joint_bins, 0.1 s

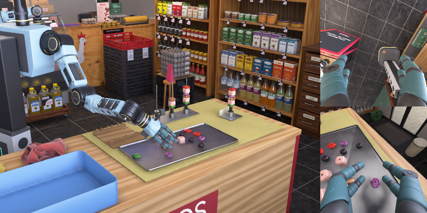R joints -10 32 101 64 44 -65 35, 87 -835 82, 49 -59 -64, -77 -64 -1, 39, tips 19 -27 131, 19 28 131, -19 28 131, -19 -28 131. L joints 123 75 -111 111 102 -98 125, 418 340 303, 0 0 -100, 0 -100 0, 112, tips 19 66 131, 19 -66 131, -19 -66 131, -19 66 131. Torso joints 822. Base. Camera -1123 -1576 751, 79 52 -34, 55 -84 0

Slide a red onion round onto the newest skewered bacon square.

127 129 128 127 129 127 127 90 128 128 128 128 128 128 128 128 128 128 128 128 128 128 128 128 128 128 128 255 128 128 128 128 128 128 128 128 128 128 128 128 128 128 128 128
